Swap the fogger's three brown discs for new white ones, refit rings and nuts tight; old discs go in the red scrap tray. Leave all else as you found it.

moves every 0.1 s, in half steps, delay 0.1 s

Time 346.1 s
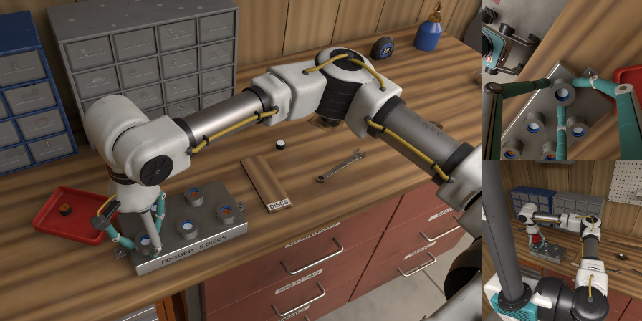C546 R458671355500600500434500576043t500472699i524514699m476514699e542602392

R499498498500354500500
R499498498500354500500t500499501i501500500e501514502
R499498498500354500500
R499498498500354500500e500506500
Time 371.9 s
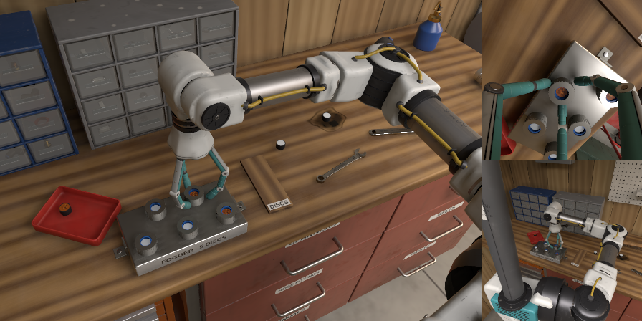C546 R478671385500600500544500410043t500473698i527514700m478513699e567608407

R500498496500640500500
R500498496500640500500m501498500
R500498496500638500500e500494500
R499498498500638500500
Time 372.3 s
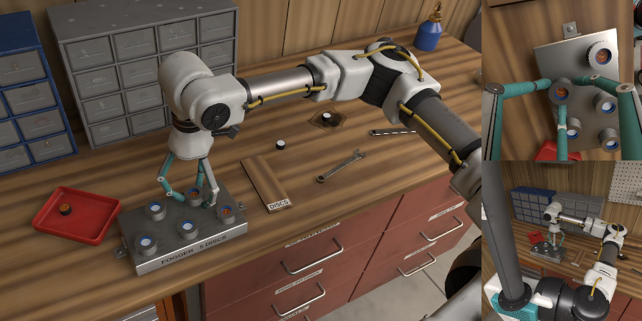C546 R478671385500600500462500407042t500473699i527514700m478513699e567607407

R499498498500638500500
R501498497500638500500e500494500
R501498497500638500500m502499499
R500496496500638500500e504490500
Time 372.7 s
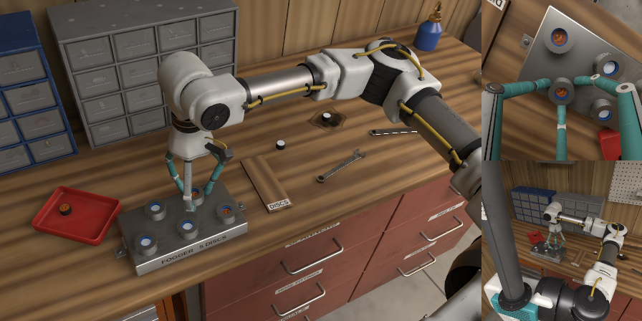C546 R478671385500600500406500466042t500473699i527514700m478513699e567606407

R500498496500638500500
R499498496500638500500
R499498496500638500500e504492500
R499498498500640500500
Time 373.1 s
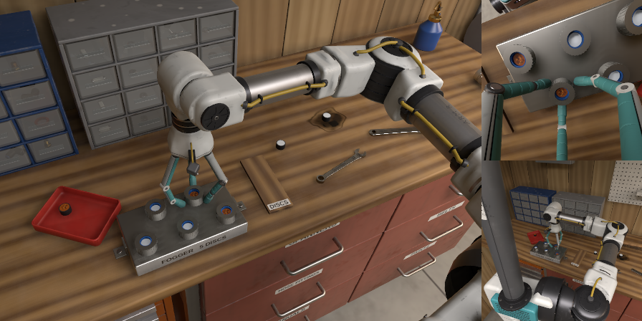C546 R478671385500600500411500546042t500474698i527514700m478514699e567604407

R501498497500632500500t500500501i497499500m499499501
R500498496500600500500t500503501i495498500m498500501
R499498496500560500500i495498500
R499498498501528502500t500500501i495498500
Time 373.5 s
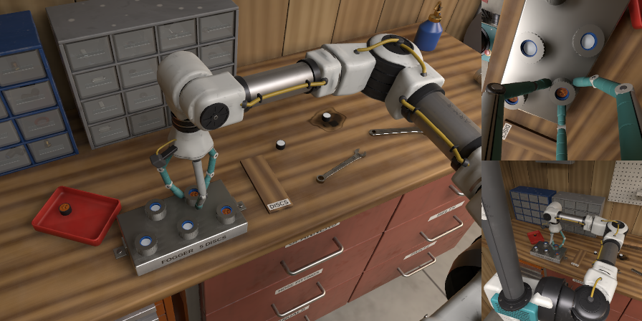C546 R478671385500600500469500595041t500474699i524513700m477513699e567603407

R499498498501512502500t500502499i496499499m503498499
Rt500508497i491496497m510495497
R501498497500492500500t500509497i489495496m511494497e500496500
R499496498500450500500t500510498i487493496m512493497e500498500
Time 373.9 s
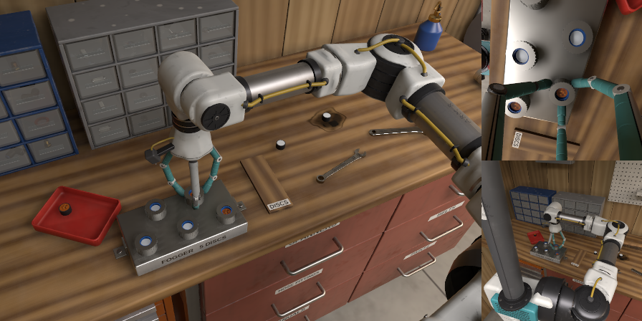C546 R478671385500600500482500598037t500476699i522512699m478513699e567603407

R499496498500404500500t500511497i485492495m514491496
R499496498500374500500t500512497i484491495m516491495
R501496497500362500500i485491495m516492495
R499496498502360499500e496508500
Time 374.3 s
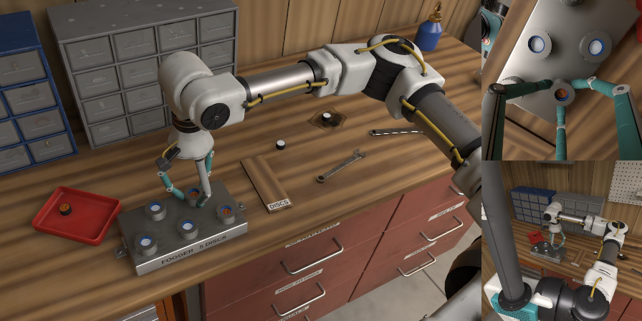C546 R478671385500600500441500580036t500477699i520512699m478512699e567603407

R499496498502358499500
R499496498500358500500
R499496498500358500500t500513497i484490495m517492495e500506500
R499496498500358500500t500512497i486491495m516492495
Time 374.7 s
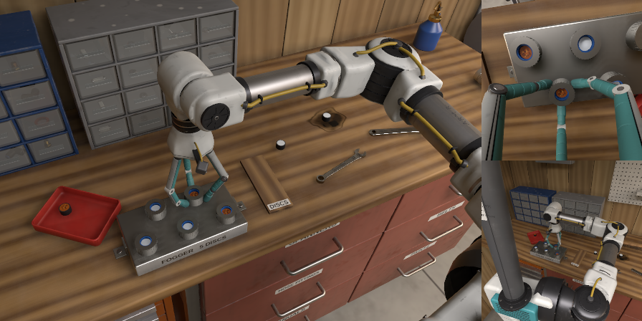C546 R478671385500600500400500508036t500477699i520512699m478512699e567605407

R499496498500358500500t500514496i483490494m518491494
R499496496500358500500t500516495i480488493m520489493
R499496496500358500500t500512497i485491495m516492495e500506500
R499496496500358500500
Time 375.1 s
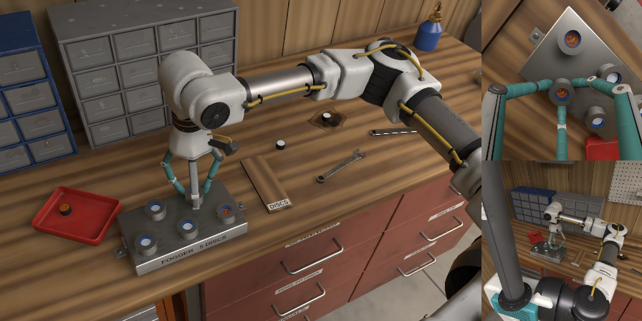C546 R478671385500600500428500430035t500477699i521511699m479513699e567607407

R499496496500358500500
R499496496500358500500e503506501
R499496496501358502500
R500496496501358502500
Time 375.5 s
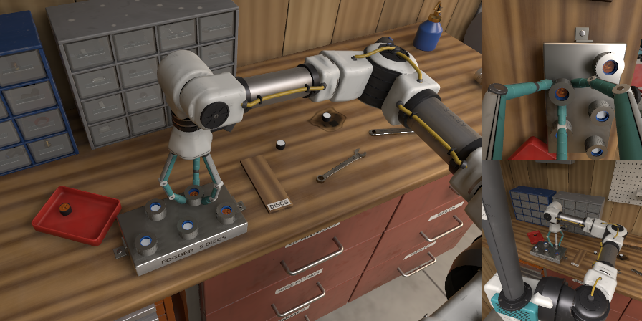C546 R478671385500600499505499400036t500477699i521511699m479513699e567608407

R500496496500358500500
R500496496502358499500t500514496i482490494m518490494e500504500
R499496496502358499500t500516495i480489493m520489493
R500496496500358500500t500518495i478488492m522488492
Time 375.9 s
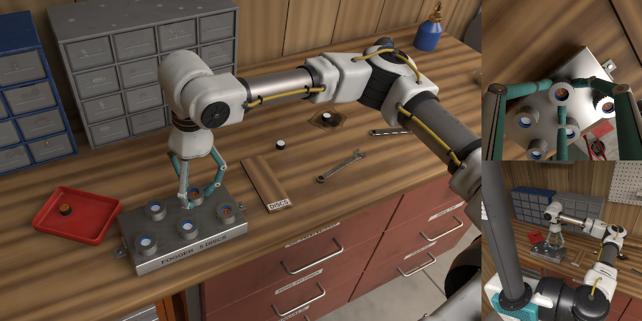C546 R478671385500600500579500439036t500476699i521511699m479513699e567609407

R500496496500366500500t500517495e500504500
R500496496500406500500i478487492
R500496496500452500500
R500496496500484500500
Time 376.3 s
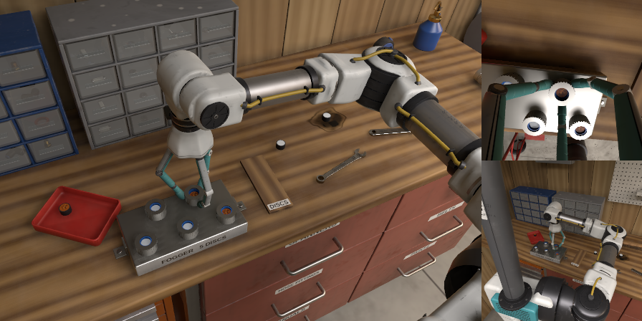C546 R478671385500600500599500512035t500477699i521511699m479513699e567609407

hold
hold
R500496496500504500500t500513496i483491494m516490494
R500496496500514500500t500504499i494497499m506497499
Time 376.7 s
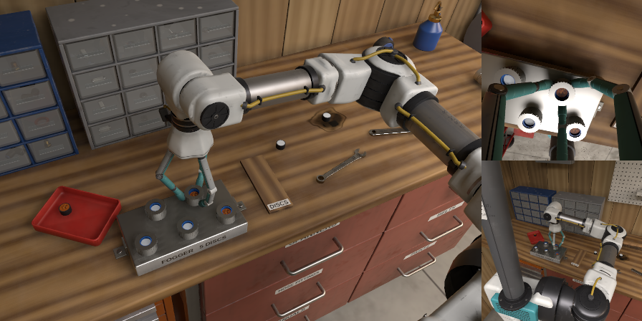C546 R478671385500600500598500519035t500477699i521511699m479513699e567609407

R500496496500552500500t500499500i501500500m499500500
R501496497500594500500t500499500i501501500m499501500
R501498497500624500500t500498500m498501500e503494501
R501498497500636500500t500498500i500502500m498501500
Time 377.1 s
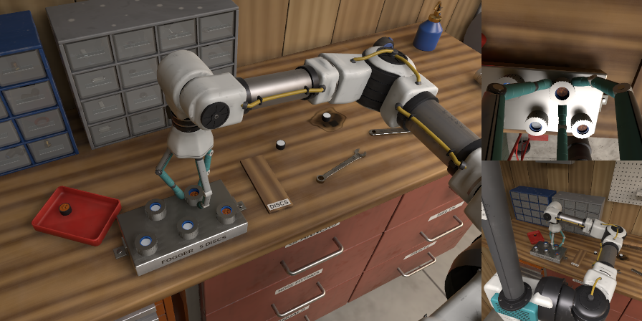C546 R478670385500600500600500493039t500475699i524511700m478514699e567609407

R499498498500638500500t500498500i501501500
R499498498500640500500
R499500498500640500500t500499500i501501500m499500500e500494500
R499498498500640500500t500499500i501501500
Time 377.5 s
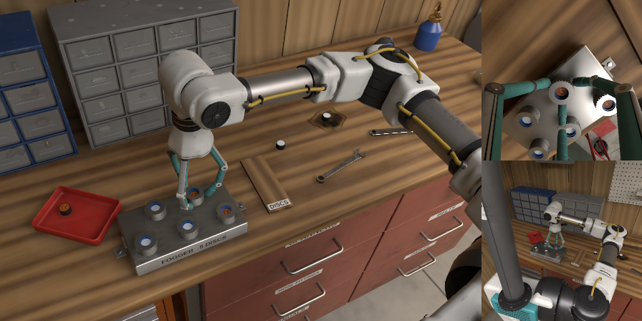C546 R478670385500600500562500422043t500472699i524513700m476515699e567608408

R501498497500638500500i501501500m499500500
R500498496499638498500t500499500
R499498496499638498500i500501500m499500500e500494500
R499498496500640500500
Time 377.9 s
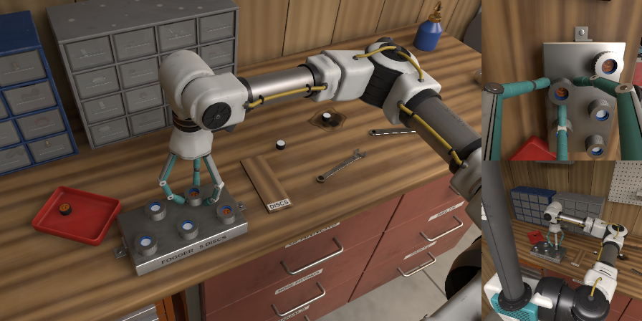C546 R478671385500600500483500401045t500471699i525514700m475515699e567607408

R499498498500640500500
R501498497500640500500e500494500
R499498498500638500500
R499498498500638500500
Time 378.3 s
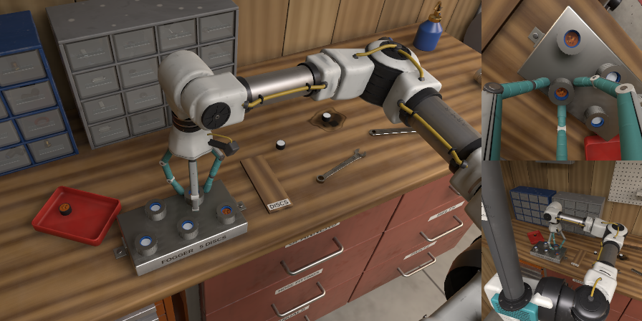C546 R478671385500600500415500447046t500471699i525515700m475515699e567606408

R499498496500638500500e502490499
R499498498500640500500
R499496498500640500500
R500498496500640500500
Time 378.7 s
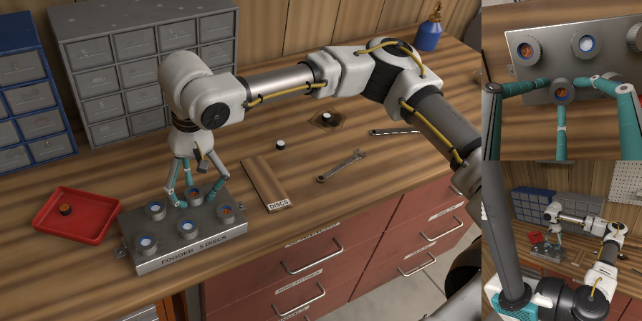C546 R478671385500600500404500527046t500471699i525515700m475515699e567604407

R501498497500638500500e500492500
R501498497500632500500t500502500i497498500m502499500
R499498498500600500500t500504500i496497500m503498500
R499498496500560500500t500504500i495497500m503498500
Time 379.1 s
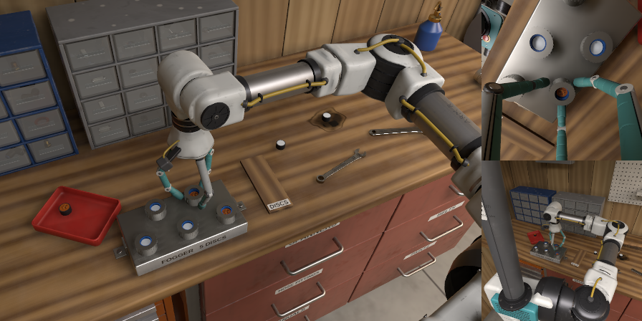C546 R478671385500600500455500589045t500471699i524514700m475514699e567603407

R499498496500528500500t500504501i495497500m503498501
Rt500499500i500500499m503498500
Rt500504499i493497498m506496498
R501498497500492500500t500510496i485492495m513492495
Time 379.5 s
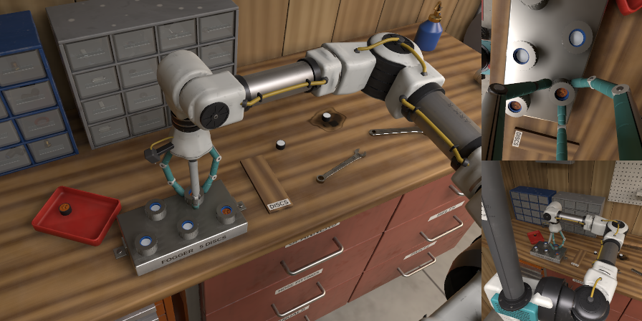C546 R478670385500600500481500598039t500474700i522512700m478514700e567602407

R501498497500450500500t500513496i482491494m515491494e503500501
R501498497500406500500t500511497m515491495
R501496497500374500500
R501496497500362500500i484490495
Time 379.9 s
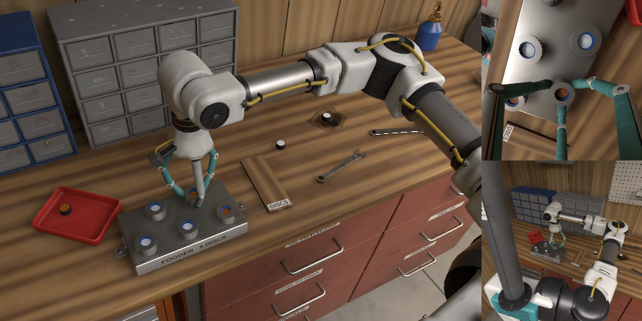C546 R478671385500600500458500591036t500476699i520512699m479513699e567602407

R499496498500360500500e500510500
R499496498500358500500
R499496498500358500500
R499498498500358500500e503508501
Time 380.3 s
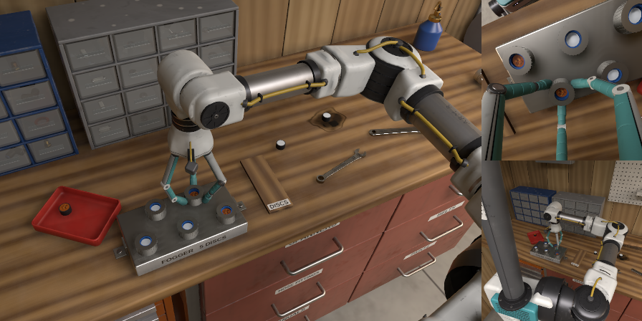C546 R478671385500600499405500530036t500476699i520512699m479513699e567604407

R499498498500358500500
R499496498503358501500
R499496498503358501500
R499496498500358500500e503506501
